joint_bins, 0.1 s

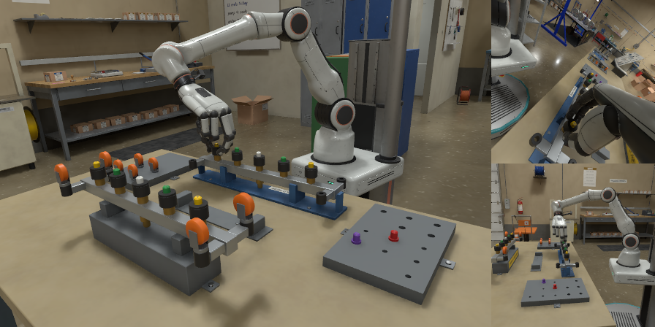R joints 16 24 83 -9 116 -165, 561 -39 107, -1 0 -100, -29 96 0, 27, tips 22 43 176, 34 91 178, 9 91 178, -14 57 93, -30 55 85. Torso joints 404. Base. Camera 1085 815 402, -56 -76 -33, -79 61 -5

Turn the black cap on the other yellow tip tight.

130 122 136 139 115 144 47 128 129 127 128 128 128 128 127 127 128 128 127 128 128 128 128 128 128 128
